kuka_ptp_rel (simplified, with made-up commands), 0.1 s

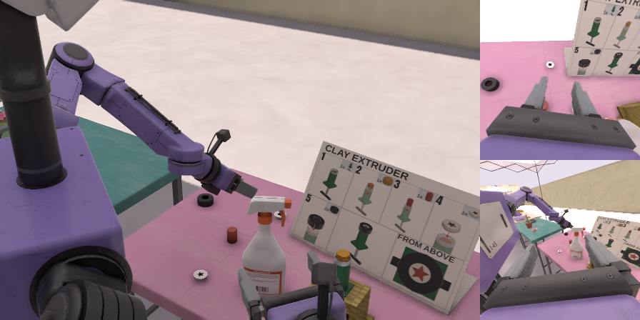R joints 142 123 42 138 127 72 -92, 335 -192 366, 14 99 -7, 99 -13 8, 94. L joints 144 69 12 132 7 62 85, 511 341 175, 75 17 -64, 23 -97 1, 49. Torso joints 739. Base. Camera 44 -737 875, 34 81 -47, 92 -39 0

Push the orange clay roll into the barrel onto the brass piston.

L: PTP_REL {A1 -3.78, A2 0.74, A3 0.28, A4 -1.07, A5 -4.08, A6 -0.58, A7 2.48}
